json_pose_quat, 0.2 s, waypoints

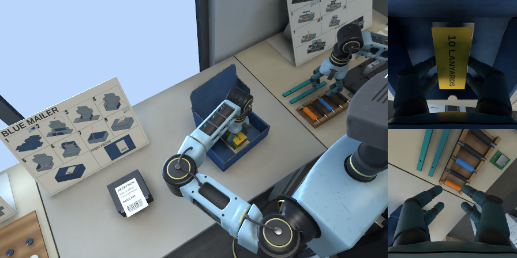R 313 -339 941, 1 1 -100, -94 -35 -1, 34, tips 19 -25 131, 19 25 131, -19 25 131, -19 -25 131. L 419 1 837, 0 0 -100, 0 -100 0, 45, tips 18 30 131, 19 -31 131, -19 -31 131, -19 30 131. Base. Camera 76 413 1752, 44 -29 -85, -64 -77 -6
{"right": {"position": [0.313, -0.339, 0.941], "rotation": [0.006, -0.822, 0.569, -0.002], "gripper": 0.034, "thumb": [0.019, -0.025, 0.131], "index": [0.019, 0.025, 0.131], "middle": [-0.019, 0.025, 0.131], "ring": [-0.019, -0.025, 0.131]}, "left": {"position": [0.419, 0.001, 0.837], "rotation": [0.001, 1.000, -0.002, -0.002], "gripper": 0.045, "thumb": [0.018, 0.030, 0.131], "index": [0.019, -0.031, 0.131], "middle": [-0.019, -0.031, 0.131], "ring": [-0.019, 0.030, 0.131]}, "base": [0.000, 0.000, 0.000]}

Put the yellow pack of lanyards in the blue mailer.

{"right": {"gripper": 0.035, "thumb": [0.019, -0.026, 0.131], "index": [0.019, 0.026, 0.131], "ring": [-0.019, -0.024, 0.131]}, "left": {"position": [0.419, 0.001, 0.829], "rotation": [0.002, 1.000, -0.002, -0.001], "gripper": 0.030, "thumb": [0.018, 0.015, 0.127], "index": [0.019, -0.008, 0.124], "middle": [-0.019, -0.008, 0.124], "ring": [-0.019, 0.007, 0.124]}}
